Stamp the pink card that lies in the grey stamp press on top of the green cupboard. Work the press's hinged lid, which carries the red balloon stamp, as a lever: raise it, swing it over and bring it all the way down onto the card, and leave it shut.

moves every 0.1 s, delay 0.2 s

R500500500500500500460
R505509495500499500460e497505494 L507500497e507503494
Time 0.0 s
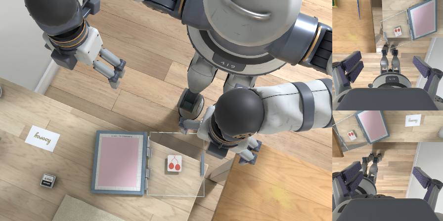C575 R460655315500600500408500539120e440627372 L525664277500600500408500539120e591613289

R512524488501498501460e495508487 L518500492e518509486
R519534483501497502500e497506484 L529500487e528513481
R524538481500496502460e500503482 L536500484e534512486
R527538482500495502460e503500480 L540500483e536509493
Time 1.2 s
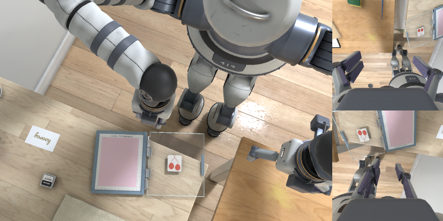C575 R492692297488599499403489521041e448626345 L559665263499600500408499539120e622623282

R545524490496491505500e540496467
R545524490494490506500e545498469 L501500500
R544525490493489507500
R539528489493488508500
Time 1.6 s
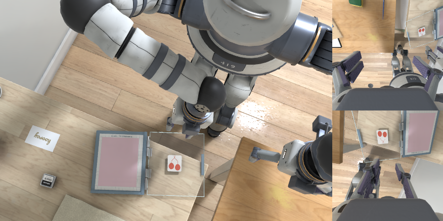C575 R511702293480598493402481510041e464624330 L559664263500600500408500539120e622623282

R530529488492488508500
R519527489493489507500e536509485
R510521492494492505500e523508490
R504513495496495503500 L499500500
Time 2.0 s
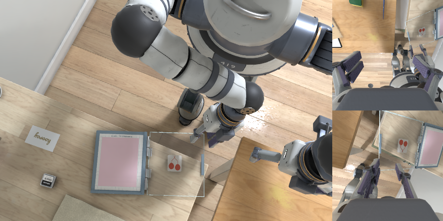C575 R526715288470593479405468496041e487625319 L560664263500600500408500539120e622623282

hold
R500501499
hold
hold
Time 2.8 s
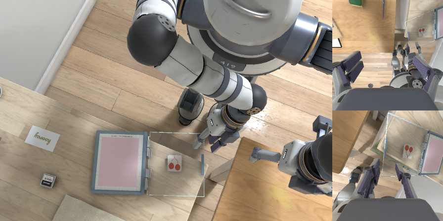C575 R527720286467591473407464492041e494628316 L559664263500600500408500539120e622623282

R498508499
R497507500
R496505501
R496504501
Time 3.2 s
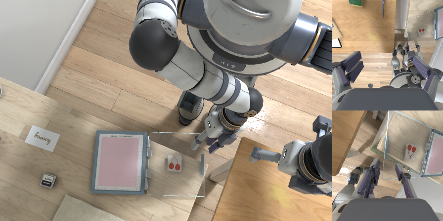C575 R526724286467591473407464492041e494630315 L559664263500600500408500539120e622623282

R496502500
R495501500
R496498500
R498494500
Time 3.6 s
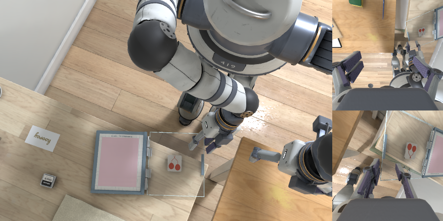C575 R525726286467591473407464492041e494630314 L559664263500600500408500539120e622623282

R498489500
R498485499500500499500e491495505 L500500500
R496481499501501498500e485494507
R494476500503501497500e481492510
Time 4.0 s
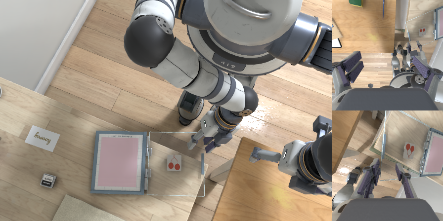C575 R524722286468591473407465492041e492628316 L559664263500600500408500539120e622623282

R489469500504501496500e473489515
R483463500503502494500e467490519
R476461500504502493500e458493523
R469461500504501491500e453498527
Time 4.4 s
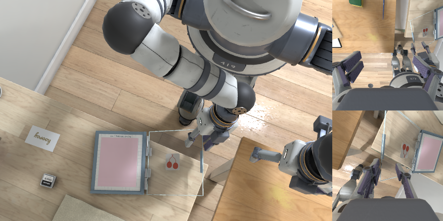C575 R521711286473594477405471492041e483625320 L560664263500600500408500539120e622623282

R462466501504501490500e451502531
R456472502504501489500e449510533
R454480502504502487500e451517533
R452486503503503485500e452524535
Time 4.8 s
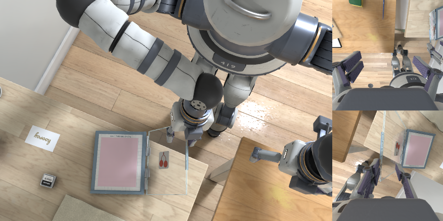C575 R507695287487598483401486493041e463623332 L559664263500600500408500539120e622623282

R455491503502504484500
R459496503503506483500
R460502502503506483500
R461507501502505482500
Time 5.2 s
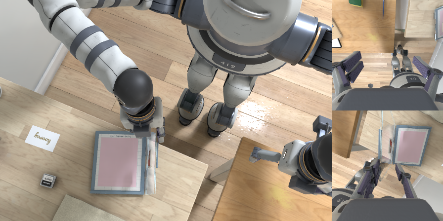C575 R487689288510599487401510497041e442633347 L559664263500600500408500539120e622623282

R461512501501504482500
R461517501500503482500
R464522501500502482500
R466526501500502482500
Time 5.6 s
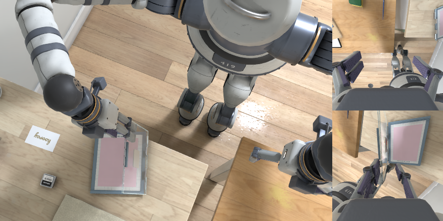C575 R468694288540591488409541504041e430648360 L559664263500600500408500539120e622623282

R470528501500502482500
R475529500500502482500
R480529500500502483500e497524496
R484528500500502484500e498524494
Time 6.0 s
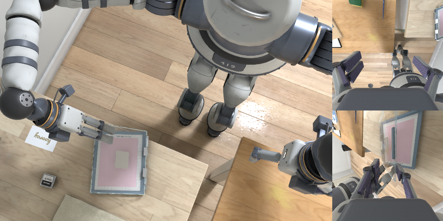C575 R456704289561578487422562506041e427657363 L559664263500600500408500539120e622623282

R488525501500501487500e500520494
R491523501500501490500
R492518501500501492500
R493516501500501495500
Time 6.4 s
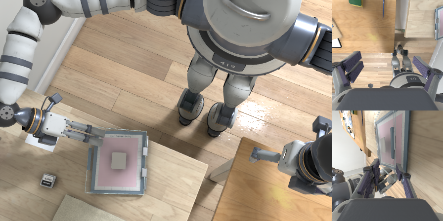C575 R449716289577562486439578508041e426667360 L559664263500600500408500539120e622623282

R494511501500500497500
R496507501500500499500
R496506500
R496505500
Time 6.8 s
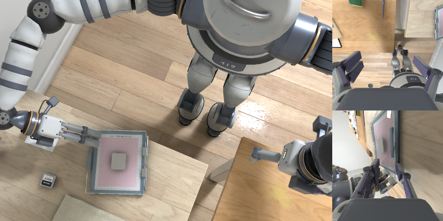C575 R447721289582556486445583508041e427672357 L559664263500600500408500539120e622623282

R496503500
R495501500
R492499500
R488497500
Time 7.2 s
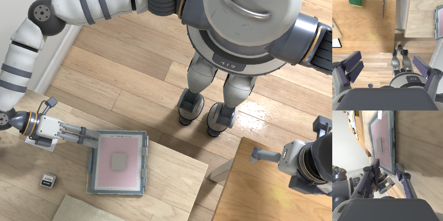C575 R445723289582556485445583508041e427673356 L559664263500600500408500539120e622623282

R489490500
R495481500
R500482500
R501492501
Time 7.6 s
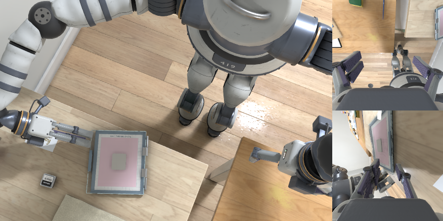C575 R440719289582556485445583508041e427672354 L559664263500600500408500539120e622623282

hold
hold
R502499498500500501460
R514497490501500508500
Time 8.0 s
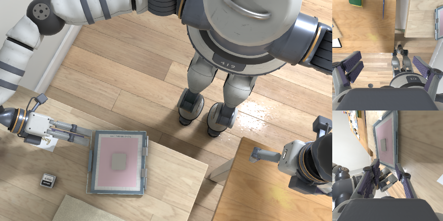C575 R441717290581556485444583508041e427671355 L559664263500600500408500539120e622623282

R527496481503500515500
R534499477504500518500
R535505477503500518500e505485488
R532511478502500518500e506488485
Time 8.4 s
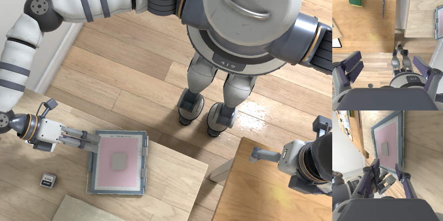C575 R448716284572568488433573511041e427667355 L559664263500600500408500539120e622623282

R527514482502500516500e508488482
R517515489502500510500e506495487
R508512494
R502513499
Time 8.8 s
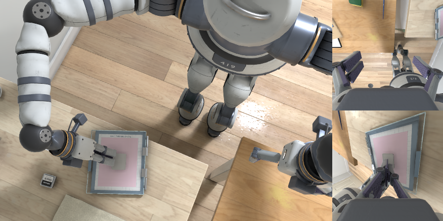C575 R462721275553585491416553513000e431660347 L559664263500600500408500539120e622623282

R500509500499501500500
R500505500
hold
hold
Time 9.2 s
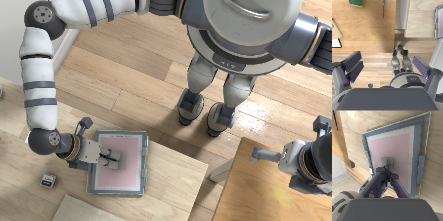C575 R462724275552585490416553513000e431661346 L560664263500600500408500539120e622623282

R498487500501500500540
R495470501500500500540
R491457501500500500540
R488455502500500500540
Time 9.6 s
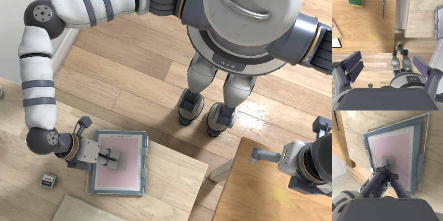C575 R461719275552585490416553514000e431659347 L559664262500600500408500539120e622623282

R484456502500499500540e502488503
R482461503501499500540
R488476503501500500540
R496491501500500500540
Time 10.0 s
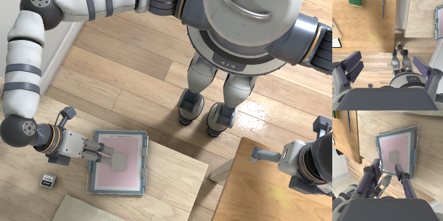C575 R456702276552585490416553513044e431654349 L559665263500600500408500539120e622623282

R499500500500500500540
R500501500500500500527
R500500500
hold
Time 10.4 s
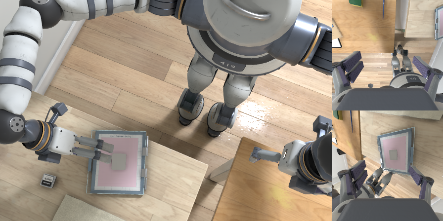C575 R454698276552585490416553513114e432652349 L559664263500600500408500539120e622623282

hold
hold
hold
hold
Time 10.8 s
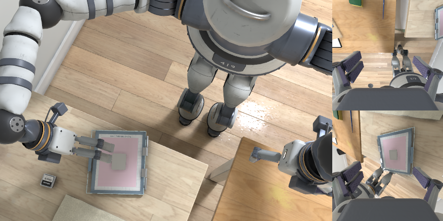C575 R454698276552585490416553513120e432652349 L559664263500600500408500539120e622623282

hold
hold
hold
hold
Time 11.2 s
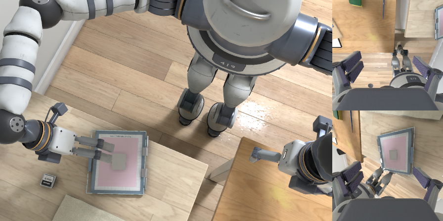C575 R454698276552585490416553513120e432652349 L559664263500600500408500539120e622623282

done
